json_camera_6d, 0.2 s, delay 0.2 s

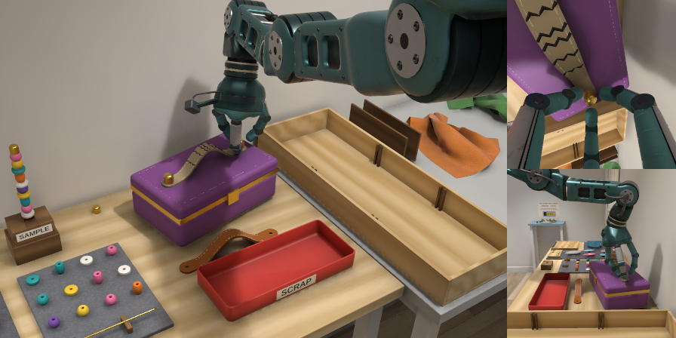R -27 -60 1224, -2 63 78, 13 -77 62, 28, tips 0 -22 153, 19 11 153, -19 11 153. Base. Camera 754, 3 -83 -56
{"arm": {"position": [-0.027, -0.060, 1.224], "rotation": [-0.991, -0.119, 0.065, 0.134, -0.771, 0.622], "gripper": 0.028, "thumb": [0.000, -0.022, 0.153], "index": [0.019, 0.011, 0.153], "middle": [-0.019, 0.011, 0.153]}, "base": [0.000, 0.000, 0.000]}

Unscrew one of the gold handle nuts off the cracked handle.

{"arm": {"position": [-0.027, -0.060, 1.225], "rotation": [-0.509, -0.528, 0.680, 0.848, -0.445, 0.289], "gripper": 0.028, "thumb": [0.000, -0.022, 0.153], "index": [0.019, 0.011, 0.153], "middle": [-0.019, 0.011, 0.152]}, "base": [0.000, 0.000, 0.000]}
